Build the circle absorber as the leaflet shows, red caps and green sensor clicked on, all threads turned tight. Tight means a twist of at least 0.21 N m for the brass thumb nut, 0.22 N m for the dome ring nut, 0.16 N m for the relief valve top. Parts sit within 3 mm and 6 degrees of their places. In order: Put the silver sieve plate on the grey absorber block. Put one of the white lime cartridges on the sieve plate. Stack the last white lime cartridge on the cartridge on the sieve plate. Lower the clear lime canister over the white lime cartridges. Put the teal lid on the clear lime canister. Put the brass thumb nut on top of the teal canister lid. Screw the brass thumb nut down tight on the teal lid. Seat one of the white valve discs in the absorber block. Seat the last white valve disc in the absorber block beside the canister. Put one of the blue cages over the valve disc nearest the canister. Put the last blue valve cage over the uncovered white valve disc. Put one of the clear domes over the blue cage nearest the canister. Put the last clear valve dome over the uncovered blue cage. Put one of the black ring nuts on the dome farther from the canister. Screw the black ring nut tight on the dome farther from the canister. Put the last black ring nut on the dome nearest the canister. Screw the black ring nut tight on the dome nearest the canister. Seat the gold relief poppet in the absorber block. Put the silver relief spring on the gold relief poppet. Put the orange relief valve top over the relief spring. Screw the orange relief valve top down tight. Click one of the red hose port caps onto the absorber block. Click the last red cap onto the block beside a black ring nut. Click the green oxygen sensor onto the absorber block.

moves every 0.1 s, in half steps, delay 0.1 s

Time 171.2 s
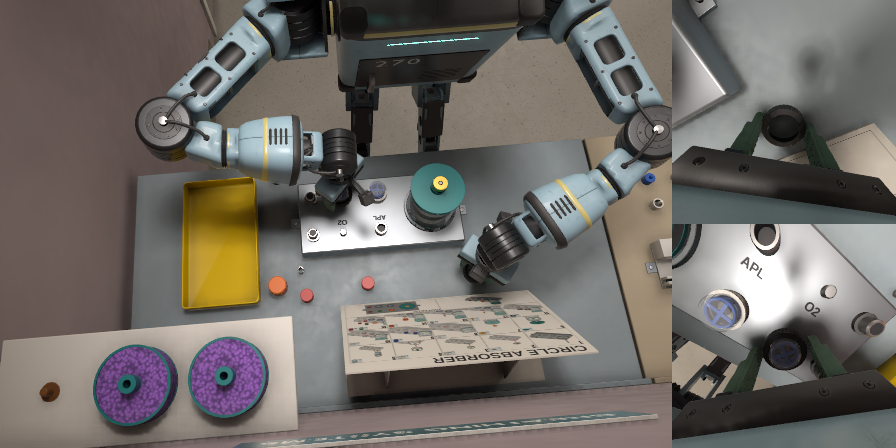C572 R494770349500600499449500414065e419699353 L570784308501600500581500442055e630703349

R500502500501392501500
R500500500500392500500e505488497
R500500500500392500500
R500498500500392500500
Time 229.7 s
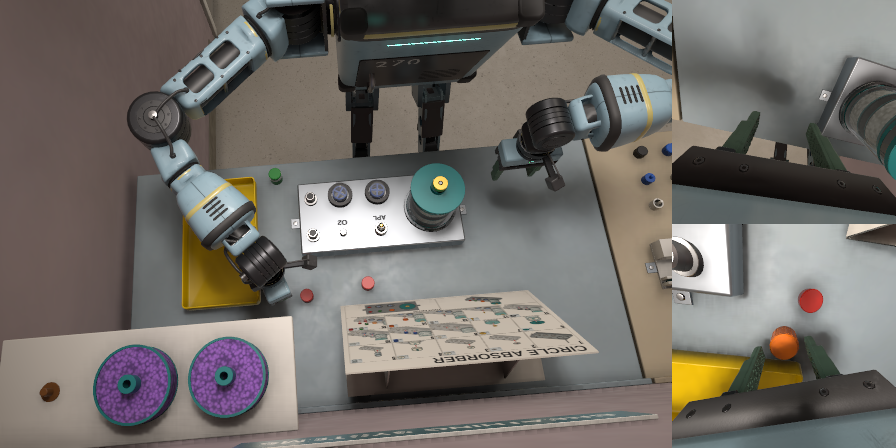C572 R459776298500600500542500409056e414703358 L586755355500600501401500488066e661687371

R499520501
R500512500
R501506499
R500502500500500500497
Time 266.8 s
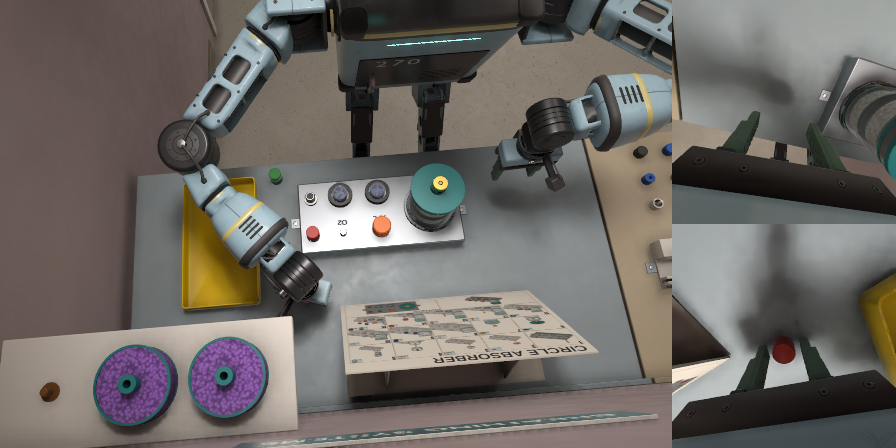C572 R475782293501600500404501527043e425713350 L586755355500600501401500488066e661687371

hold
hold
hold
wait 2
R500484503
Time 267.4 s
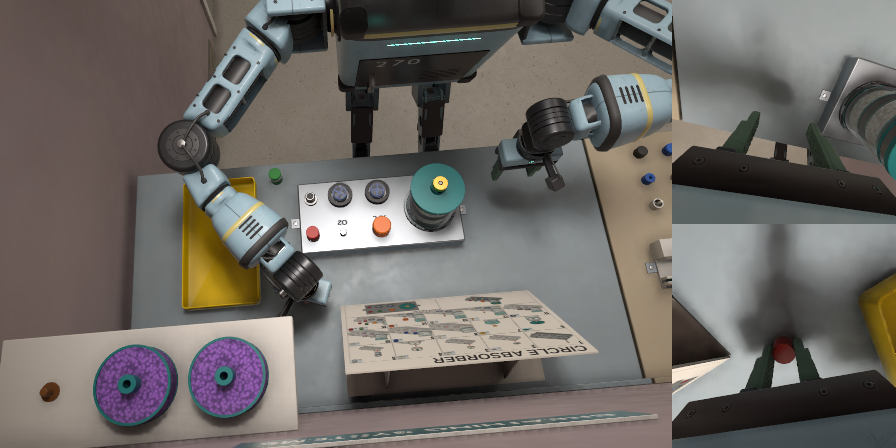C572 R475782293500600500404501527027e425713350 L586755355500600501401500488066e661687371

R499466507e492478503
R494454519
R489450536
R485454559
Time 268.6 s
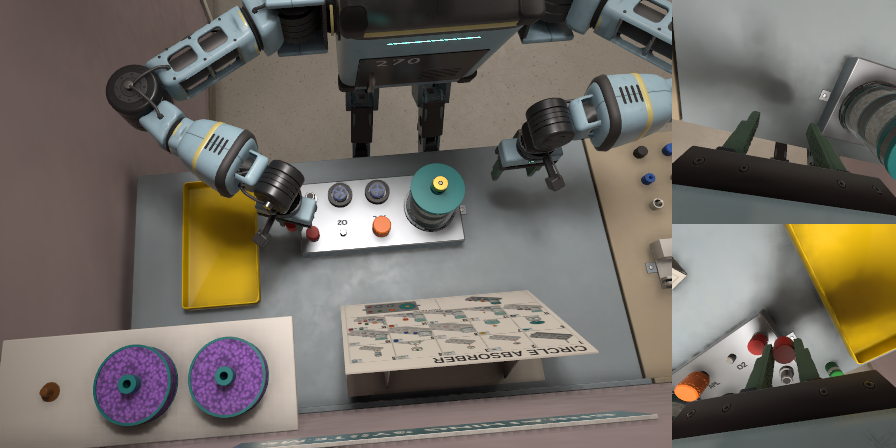C572 R469760331501600499404501527027e403702372 L586755355500600501401500488066e661686372

R537490563
R534508546
R524522533
R514528518
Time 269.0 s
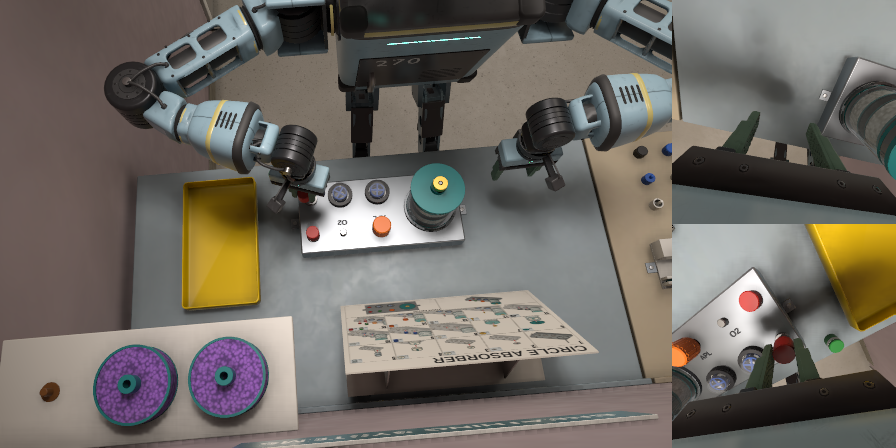C572 R475759345500600500404500527027e403702372 L586755355500600501401500488066e661686371

R505526507
R500518500
R499508499
hold
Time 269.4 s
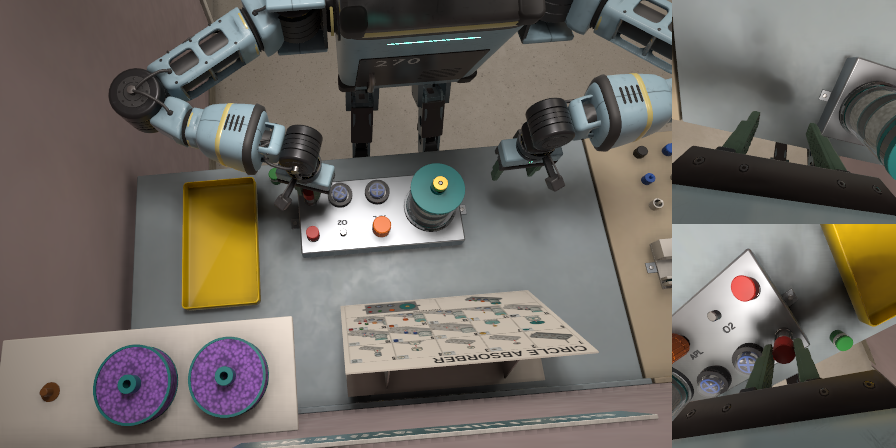C572 R477764348500600500404500527027e404705371 L586755355500600501401500488066e661686371

R500500500
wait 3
R500502500
R500506500
R500508500
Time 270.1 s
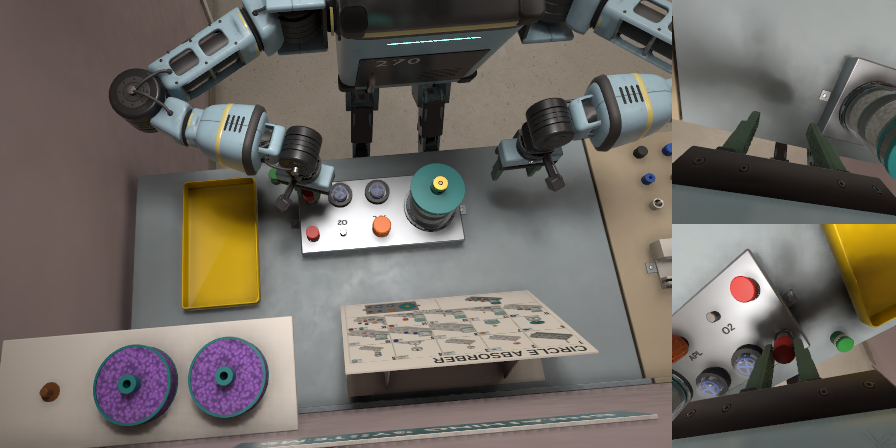C572 R477764348500600500404500527027e404705371 L586755355500600501401500488066e661686371

R501510499
R500512500
R500512500
R500512500e499494499
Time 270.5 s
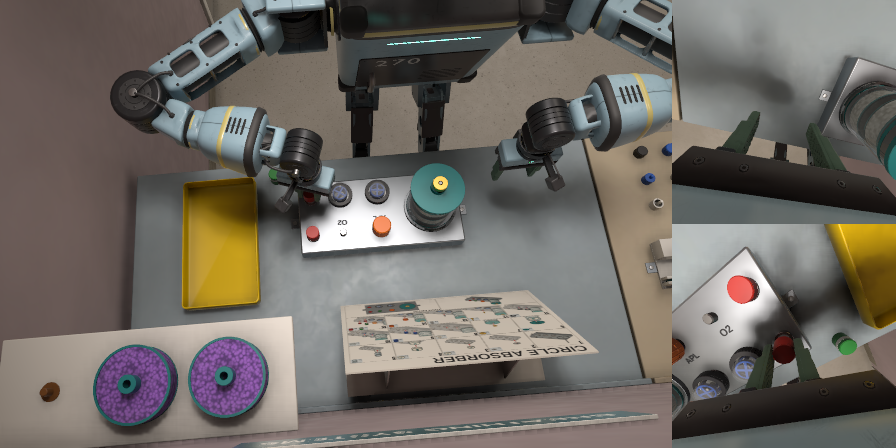C572 R477767348500600500404500527027e404706371 L586755355500600501401500488066e661686371

R500510500500498500500e503498497
R500508500e501504499
R500510500
R500510500
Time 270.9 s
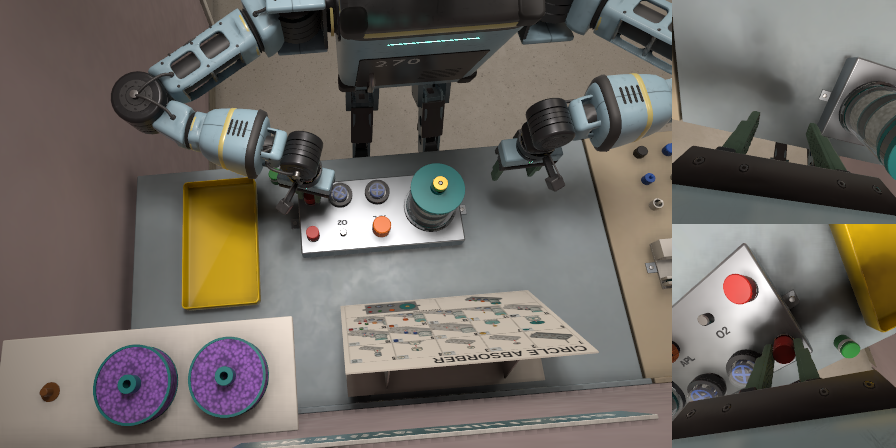C572 R477769348500600500403500526027e404706371 L586755355500600501401500488066e661687371

R500510500
R500512500
R500516500
R500520500
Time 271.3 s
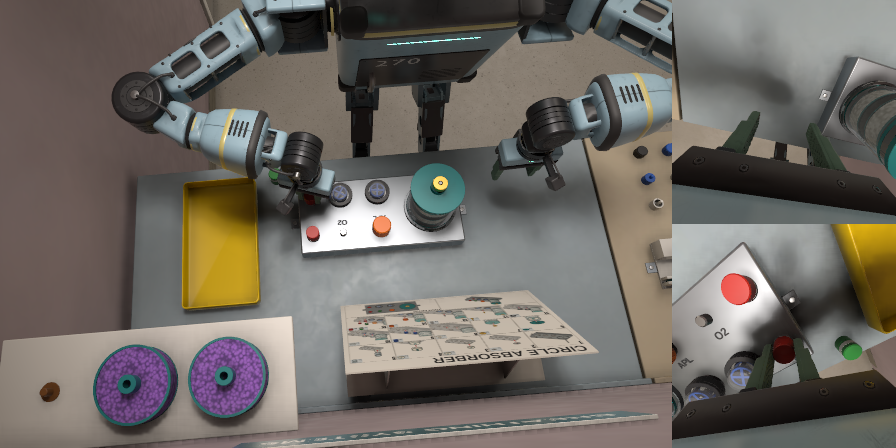C572 R477770348500600500403500526027e404706371 L586755355500600501401500488066e661686371

R500524500
R500500497500500500500
R500500500
hold
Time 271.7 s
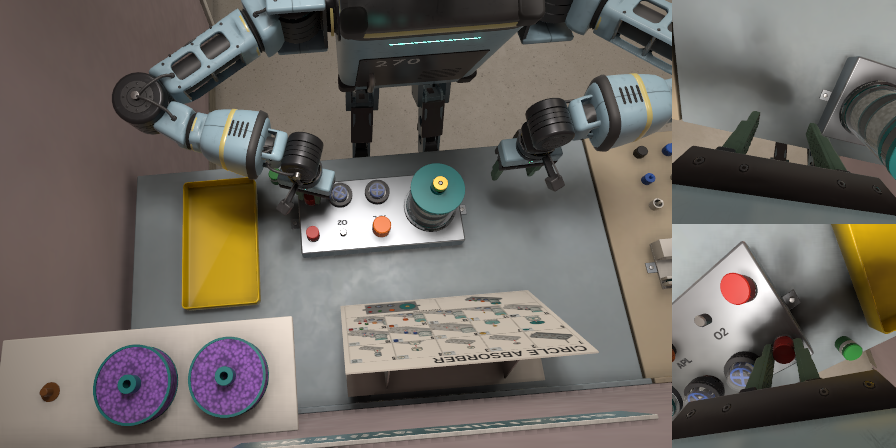C572 R477770348500600500403500526027e404707371 L586755355500600501401500488066e661687371

hold
hold
hold
R500498500
R500496500
hold
hold
R500500500
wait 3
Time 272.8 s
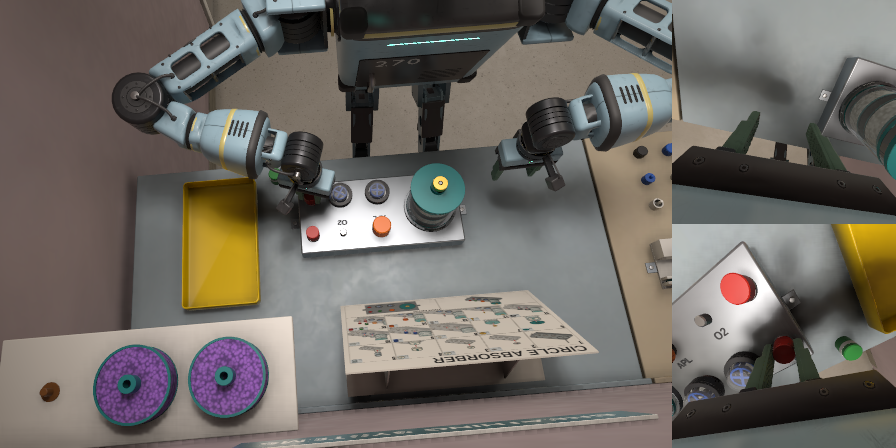C572 R477770348500600500403500526027e404707371 L586755355500600501401500488066e661687371

R500500500500500500511
hold
hold
hold
R500492500
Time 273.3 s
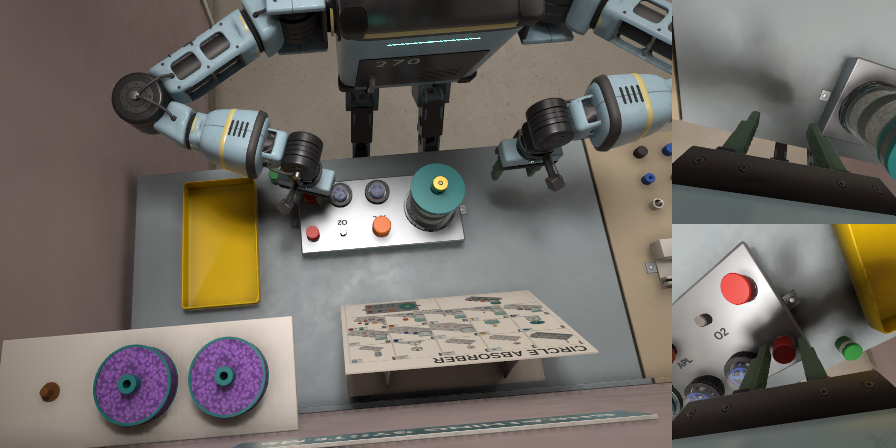C572 R477770348500600500403500526038e404707371 L586755355500600501401500488066e661687371

R500472500
R496456504
R486450512
R473460521506502500506
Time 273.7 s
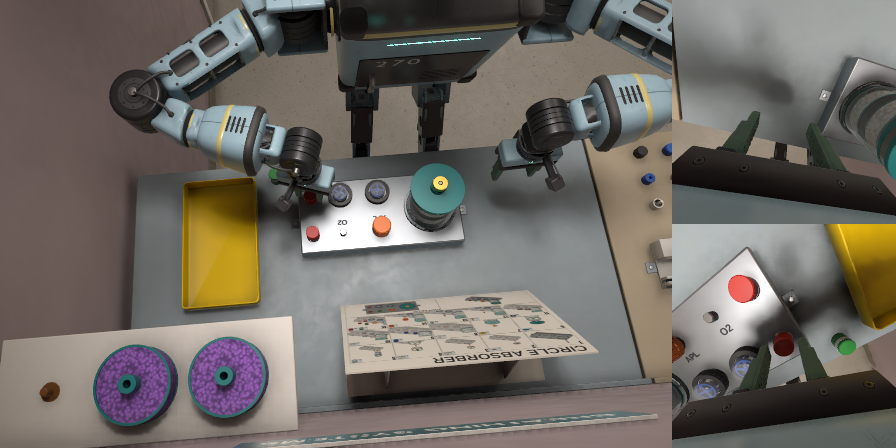C572 R477765348500600499403500526038e403705372 L586755355500600501401500488066e661687371

R455486538515502495500
R440510551525500493509
R431520562531500493500
R437526559529500491504
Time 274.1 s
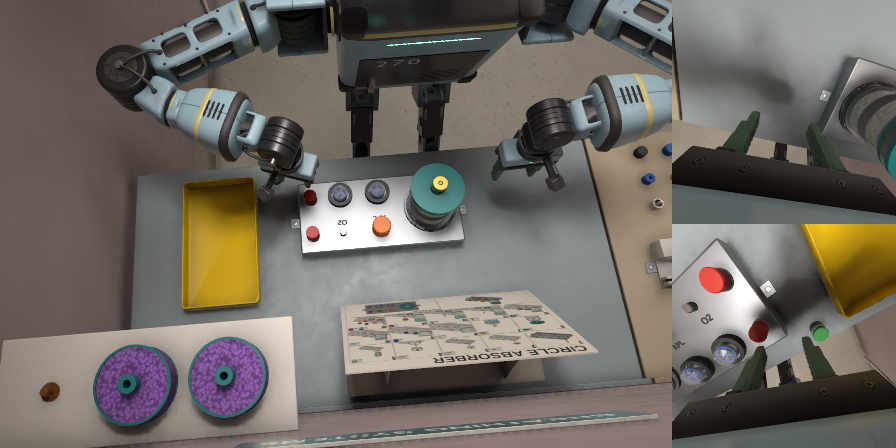C572 R468761356504599510404501527050e397702384 L586755355500600501401500488066e661687371

R451536545519500493500
R467542527510500498500
R484536512
R495524503
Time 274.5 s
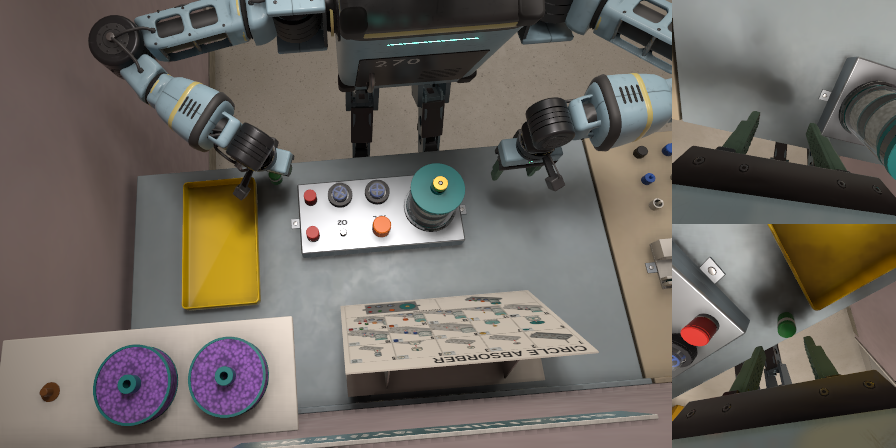C572 R457768366508597525404501527054e392701398 L586755355500600501401500488066e661687371

R499510501
hold
hold
hold
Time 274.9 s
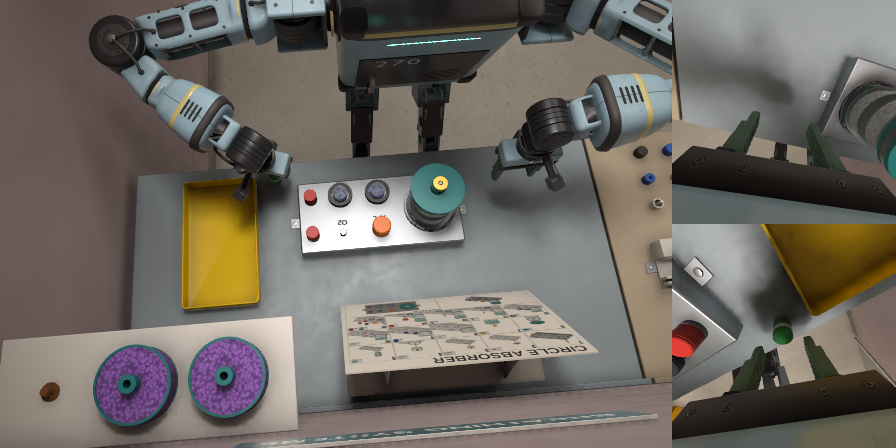C572 R456771366508597525404501527054e392702399 L586755355500600501401500488066e661687371

hold
R501516499500500500497
R500530497499500501492
R499532499
R499528499
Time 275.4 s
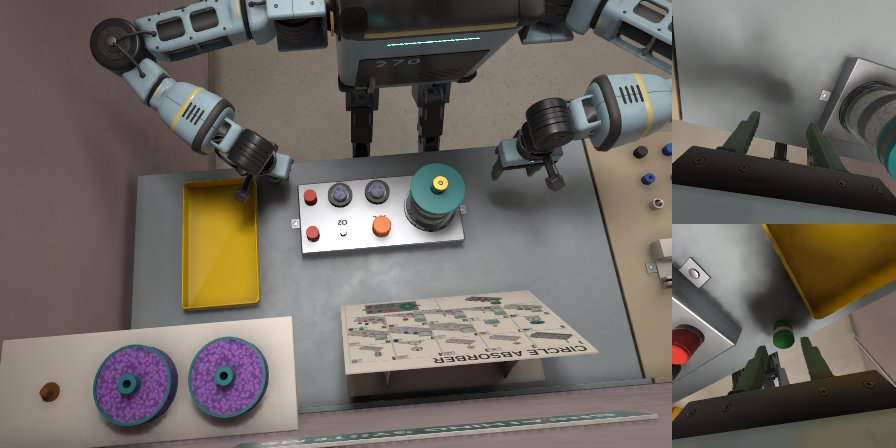C572 R456774366507597525404500527046e392702398 L586755355500600501401500488066e661687371

R499524499
R499516499
R500508500
R500502500500500500497
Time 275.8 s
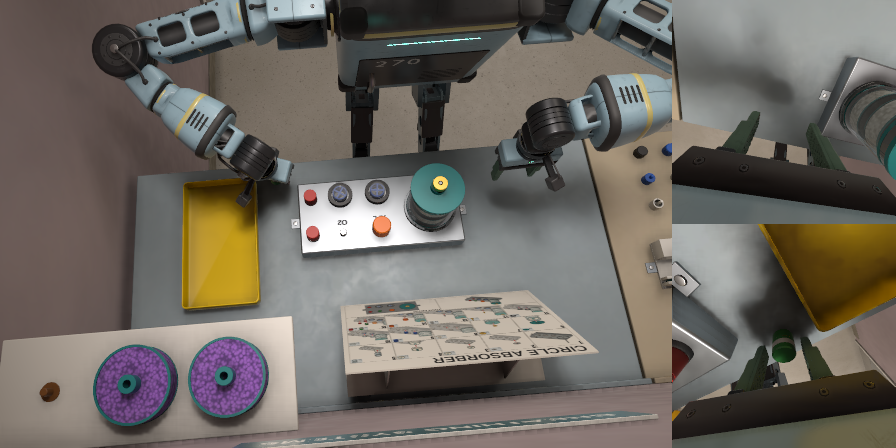C572 R455780366507597524404500527046e393704396 L586755355500600501401500488066e661687371

R500500500500500500497
R500498500500500500473
hold
R500500500
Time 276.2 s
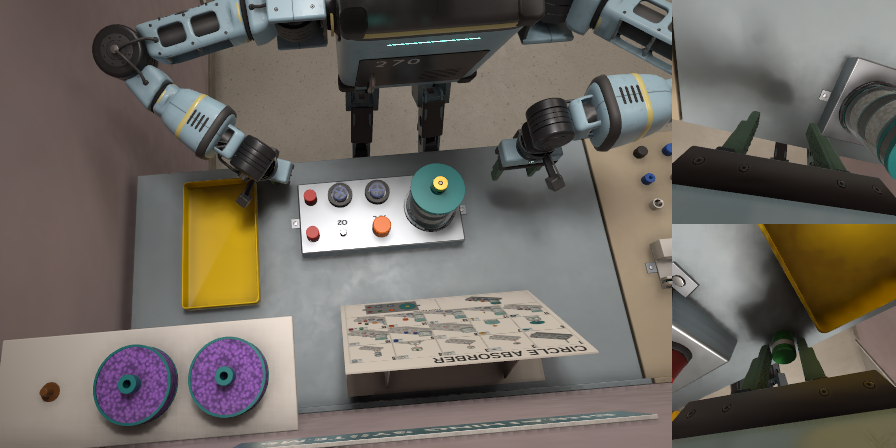C572 R455780366507597525404500527029e393704396 L586755355500600501401500488066e661687371

hold
hold
hold
R500480500
R503458497
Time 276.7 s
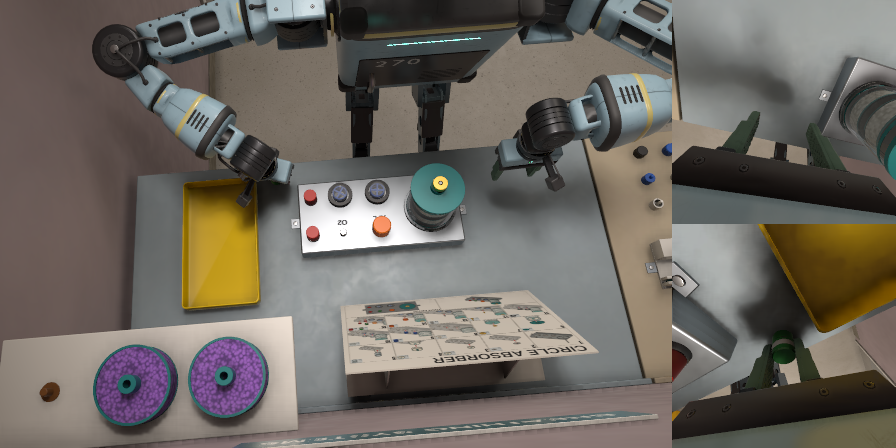C572 R455779366507597525404500527028e393704396 L586755355500600501401500488066e661687371

R511440491
R519432482
R531436471
R542448462e517492440
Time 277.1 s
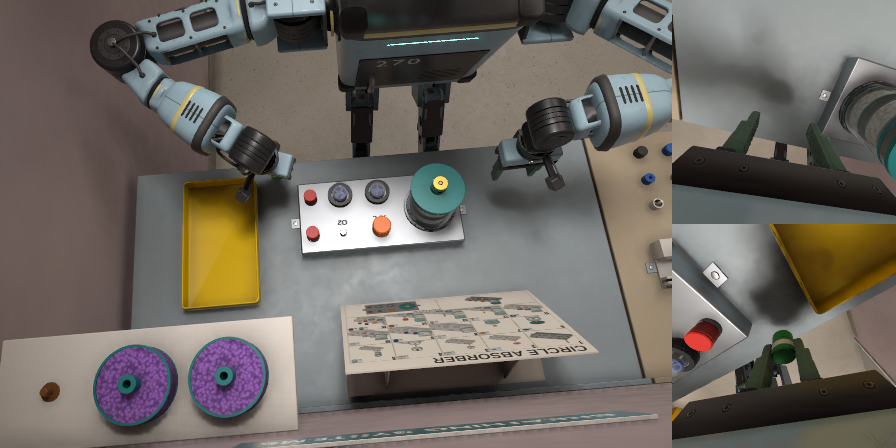C572 R459766363507597524404500527028e393702396 L586755355500600501401500488066e661687371

R551460452e524496425
R559468443e536502414
R567476437e549504407
R574482429e554500406
